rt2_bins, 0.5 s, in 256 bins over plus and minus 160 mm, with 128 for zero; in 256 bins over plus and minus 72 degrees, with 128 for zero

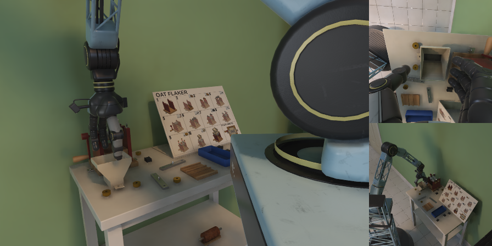R 518 -399 926, 0 -1 -100, 64 -77 1, 99, tips 0 -62 176, 30 60 178, 0 60 178, -30 60 178. Base. Camera 216 295 1155, 9 -97 -22, -100 -9 -4

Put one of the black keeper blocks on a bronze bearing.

0 120 137 142 128 128 128 88 128 128 128 128 128 128 128 128 128 128 128 128 128 128 128
